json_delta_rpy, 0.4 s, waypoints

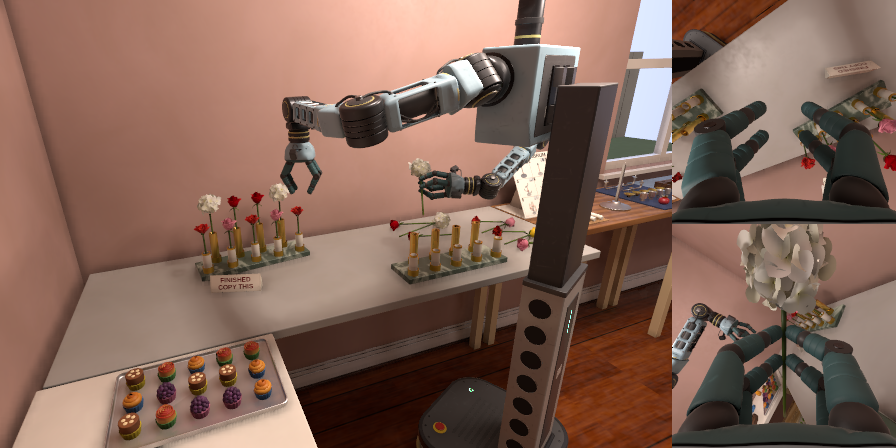R 341 -15 1081, 79 61 3, 34 -40 -85, 1, tips 19 -8 131, 19 9 131, -19 9 131, -19 -9 131. L 491 398 1135, 0 0 -100, 81 59 0, 35, tips 18 25 131, 19 -26 131, -19 -25 131, -19 26 131. Base. Camera -356 1134 1442, 65 -67 -35, -72 -69 -3

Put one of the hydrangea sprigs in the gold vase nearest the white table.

{"right": {"position": {"x": -10.4, "y": 31.5, "z": 26.5}, "rotation": {"roll": -21.2, "pitch": -17.3, "yaw": -8.0}, "grip": 0.00, "thumb": {"thumb_x": 0.0, "thumb_y": 5.4, "thumb_z": -2.1}, "index": {"index_x": 0.0, "index_y": -8.4, "index_z": -3.0}, "middle": {"middle_x": 0.0, "middle_y": -7.0, "middle_z": -2.9}, "ring": {"ring_x": 0.0, "ring_y": 7.4, "ring_z": -2.8}}, "left": {"position": {"x": 0.1, "y": 0.0, "z": -0.1}, "rotation": {"roll": 0.1, "pitch": 0.0, "yaw": 0.0}, "thumb": {"thumb_x": -0.3, "thumb_y": 0.8, "thumb_z": 0.2}, "index": {"index_x": 0.0, "index_y": -0.1, "index_z": -0.1}, "middle": {"middle_x": 0.0, "middle_y": 0.2, "middle_z": 0.0}, "ring": {"ring_x": 0.0, "ring_y": -0.1, "ring_z": 0.1}}, "base": {"forward": -0.1, "left": 0.1, "turn_left": 0.0}}
